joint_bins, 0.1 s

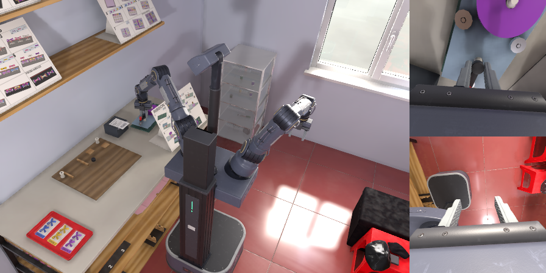R joints -16 -11 -29 112 -26 74 -6, 296 -365 306, 0 0 -100, -1 -100 0, 62. L joints 51 38 -20 78 6 47 -46, 279 659 71, 1 0 -100, 38 -92 0, 23. Torso joints 536. Base. Camera -1192 -511 1441, 69 33 -64, 46 -89 4

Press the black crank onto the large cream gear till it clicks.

128 128 128 128 128 128 128 144 128 129 128 128 128 127 128 32 128 128 128 128
